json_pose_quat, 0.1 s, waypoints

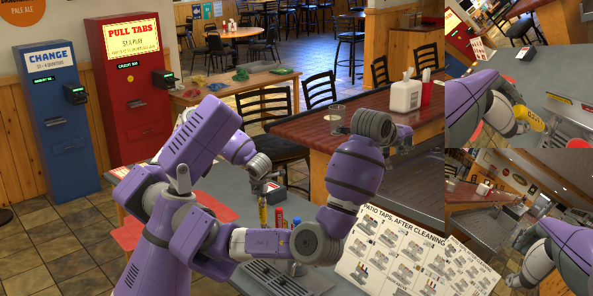R 451 -453 657, 35 7 -93, 92 12 36, 47, tips 15 16 125, 24 77 125, 6 77 125, -10 40 66. L 462 105 309, -1 -1 -100, -56 -83 2, 22, tips 15 -26 124, 24 -63 125, 6 -63 125, -10 -40 61. Base. Camera -504 -1070 1143, 52 77 -37, 80 -59 -8
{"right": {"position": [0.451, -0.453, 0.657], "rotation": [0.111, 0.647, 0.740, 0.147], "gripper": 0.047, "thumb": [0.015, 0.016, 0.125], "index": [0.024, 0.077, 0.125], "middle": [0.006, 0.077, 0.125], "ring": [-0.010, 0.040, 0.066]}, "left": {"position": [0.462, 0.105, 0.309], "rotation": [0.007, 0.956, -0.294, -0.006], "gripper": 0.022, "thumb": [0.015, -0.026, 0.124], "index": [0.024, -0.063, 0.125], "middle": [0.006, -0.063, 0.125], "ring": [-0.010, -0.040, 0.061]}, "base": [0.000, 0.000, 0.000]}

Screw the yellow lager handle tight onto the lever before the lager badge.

{"right": {"position": [0.452, -0.453, 0.657], "rotation": [0.110, 0.650, 0.738, 0.143], "thumb": [0.016, 0.015, 0.125], "middle": [0.006, 0.078, 0.125]}, "left": {"position": [0.463, 0.104, 0.309], "rotation": [0.006, 0.779, -0.626, -0.008], "gripper": 0.007, "thumb": [0.017, -0.051, 0.116], "index": [0.022, -0.052, 0.121], "middle": [0.006, -0.053, 0.120], "ring": [-0.010, -0.041, 0.058]}}
